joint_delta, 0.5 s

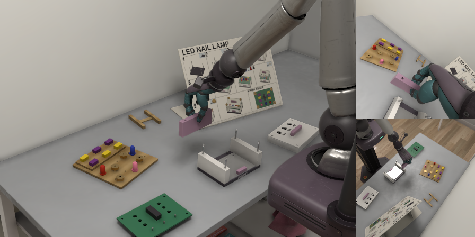R joints -4 17 2 124 -63 5 68, 499 44 193, 0 0 -100, 100 -2 0, 11, tips 15 33 124, 23 59 125, 7 59 125, -10 42 56, -22 41 51. Torso joints 703. Base. Camera -356 961 891, 62 -61 -49, -69 -73 3

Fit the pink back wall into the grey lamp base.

R800491676533676460197489t502519493i498490496m499491496r500500500l501499501 B500500500
